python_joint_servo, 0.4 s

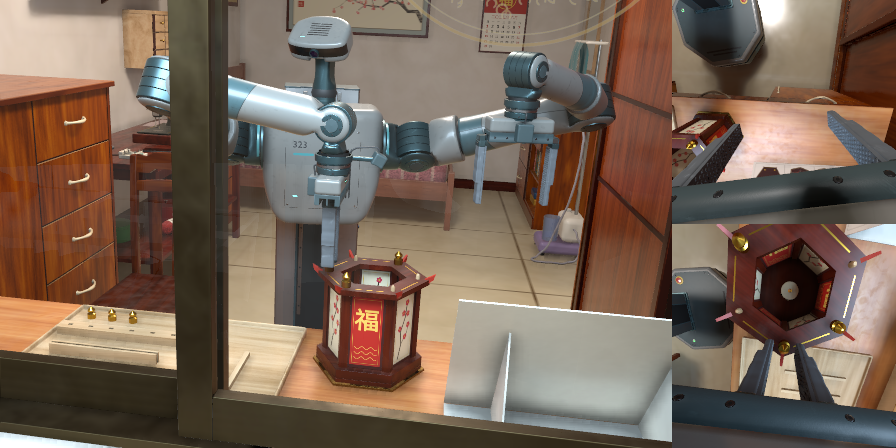R joints 115 15 -104 96 -67 81 -2, 570 3 221, 0 0 -100, 98 -19 0, 32. L joints 132 65 -105 115 -64 103 -128, 463 379 322, 0 0 -100, 0 100 0, 128. Torso joints 641. Base. Camera 1818 -69 655, -96 6 -28, 5 100 4
right.servo_j([2.000, 0.255, -1.818, 1.676, -1.171, 1.406, -0.038])
right.gripper.move(0.032)
left.servo_j([2.306, 1.126, -1.836, 2.016, -1.117, 1.801, -2.241])
left.gripper.move(0.128)
torso.move(0.641)
base.move(0.000, 0.000, 0.000)

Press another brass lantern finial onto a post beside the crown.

right.servo_j([2.026, 0.293, -1.803, 1.704, -1.150, 1.431, -0.045])
